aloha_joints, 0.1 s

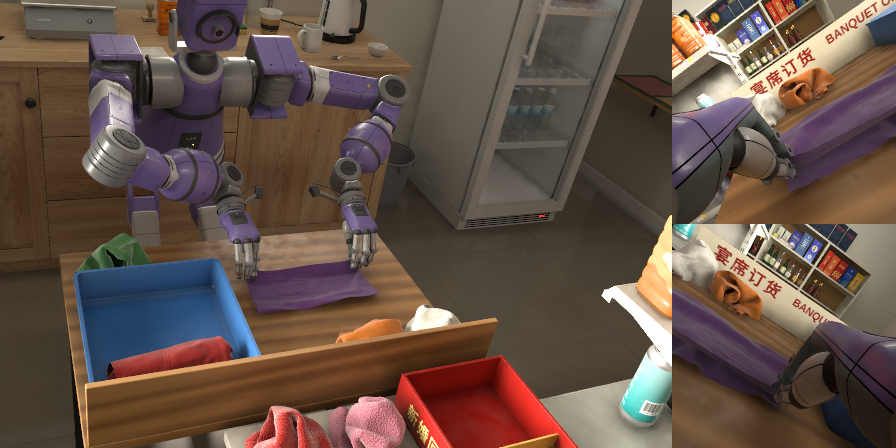R joints 120 12 -119 123 16 -98 124, 481 38 25, 42 5 -90, 91 -1 42, 0, tips 14 43 125, 20 51 126, 4 50 126, -12 47 122. L joints 100 86 -100 132 -7 -43 97, 489 288 24, 42 -6 -90, -91 1 -42, 0, tips 16 -42 126, 23 -53 127, 4 -46 125, -13 -47 122. Torso joints 339. Base. Camera 1634 -404 927, -75 41 -52, 39 91 16
[1.742, 1.493, -1.751, 2.296, -0.128, -0.755, 1.699, 0.00, 0.016, -0.042, 0.126, 0.023, -0.053, 0.127, 0.004, -0.046, 0.125, -0.013, -0.047, 0.122, 2.096, 0.215, -2.074, 2.150, 0.274, -1.712, 2.171, 0.00, 0.014, 0.043, 0.125, 0.020, 0.051, 0.126, 0.004, 0.050, 0.126, -0.012, 0.047, 0.122, 0.339, 0.000, 0.000, 0.000]

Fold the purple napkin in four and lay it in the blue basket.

[1.744, 1.493, -1.750, 2.295, -0.123, -0.754, 1.695, 0.00, 0.017, -0.061, 0.119, 0.021, -0.041, 0.122, 0.004, -0.044, 0.123, -0.013, -0.049, 0.122, 2.097, 0.216, -2.074, 2.149, 0.275, -1.711, 2.170, 0.00, 0.017, 0.059, 0.119, 0.020, 0.041, 0.122, 0.004, 0.047, 0.124, -0.012, 0.049, 0.122, 0.339, 0.000, 0.000, 0.000]
